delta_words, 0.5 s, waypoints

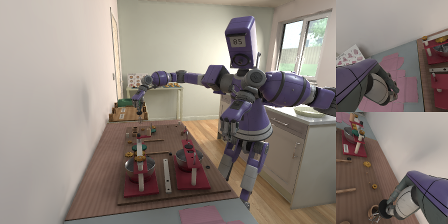R -205 342 1248, 0 100 1, -60 1 -80, 0, tips 14 37 124, 19 53 126, 6 45 63, -10 43 55. L 215 269 605, 1 100 0, 76 0 65, 0, tips 14 -41 124, 24 -50 125, 6 -50 125, -10 -41 61. Base. Camera 542, 0 28 96, 100 0 0

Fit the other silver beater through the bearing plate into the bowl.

R right 109 up 25 near 160 tipnear 1 ccw 13 tipright 1t506517494i501484492m500500500r500500500 L right 0t500497499i500501500m501502499r500500500 B500500500
